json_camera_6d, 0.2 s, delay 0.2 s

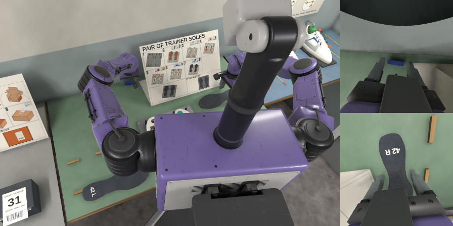R 299 -111 1284, -6 60 80, 45 73 -52, 76. L -220 -182 1292, -15 21 96, 96 -20 20, 61. Base. Camera 968, 5 -61 -79
{"right": {"position": [0.299, -0.111, 1.284], "rotation": [0.891, -0.329, 0.312, 0.450, 0.726, -0.519], "gripper": 0.076}, "left": {"position": [-0.220, -0.182, 1.292], "rotation": [-0.237, -0.956, 0.175, 0.960, -0.202, 0.196], "gripper": 0.061}, "base": [0.000, 0.000, 0.000]}

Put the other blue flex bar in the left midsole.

{"right": {"position": [0.300, -0.111, 1.284], "rotation": [0.891, -0.329, 0.312, 0.450, 0.726, -0.520], "gripper": 0.076}, "left": {"position": [-0.221, -0.173, 1.311], "rotation": [-0.237, -0.955, 0.176, 0.960, -0.202, 0.196], "gripper": 0.061}, "base": [0.000, 0.000, -0.001]}
